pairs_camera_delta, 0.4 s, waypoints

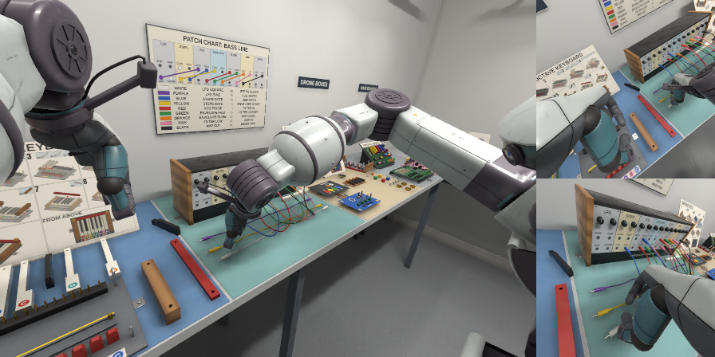R -105 174 671, -29 90 32, 10 -30 95, 7, tips 24 38 133, 26 78 136, 8 54 93. L -229 58 393, 19 94 27, 50 15 -85, 8, tips 24 -38 133, 26 -79 136, 8 -54 93. Base. Camera 450, 7 -93 -36

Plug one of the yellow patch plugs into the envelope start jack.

R: position x=-8 y=-2 z=+4 rotation rx=+1.6 ry=-17.1 rz=+0.1 grip=+1 thumb thumb_x=+0 thumb_y=+0 thumb_z=+0 index index_x=+0 index_y=+0 index_z=+0 middle middle_x=+0 middle_y=+0 middle_z=+0 | L: position x=+0 y=+0 z=+0 grip=-1 thumb thumb_x=+0 thumb_y=+0 thumb_z=+0 index index_x=+0 index_y=+0 index_z=+0 middle middle_x=+0 middle_y=+0 middle_z=+0 | base forward=+0 left=+0 turn_left=+0.0
